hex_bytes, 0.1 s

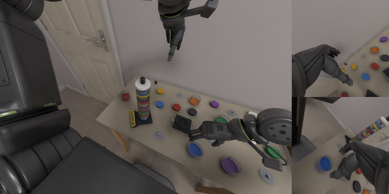R 216 392 118, 0 100 0, -95 0 30, 68, tips 13 -1 104, 20 79 106, 5 80 105, -8 33 56, -18 33 50. L 100 157 353, 0 100 0, -44 0 -90, 81, tips 13 10 103, 18 -89 104, 3 -90 105, -11 -90 102, -24 -88 86. Base. Camera 489, 0 75 66, 100 0 0

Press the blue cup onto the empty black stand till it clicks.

82280C8367FE7FE78A282800800800800800800800800800800800800800800800800800800800800800000800800800800800800800800800800800800800800800800800800
